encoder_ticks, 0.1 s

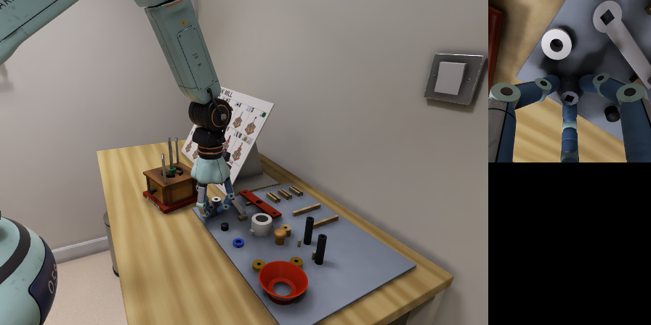R joints -14 41 111 -3 24 95, 442 114 25, -1 0 -100, 20 -98 0, 26, tips 0 -21 146, 18 10 146, -19 11 146. Torso joints 316. Base. Camera 210 -494 428, 43 81 -39, 89 -46 3
1887,2519,3309,2018,2320,3130,26,0,-21,146,18,10,146,-19,11,146,316,0,0,2048

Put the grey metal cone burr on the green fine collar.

1884,2478,3319,2020,2351,3113,11,0,-11,143,6,4,141,-7,4,141,317,0,0,2048
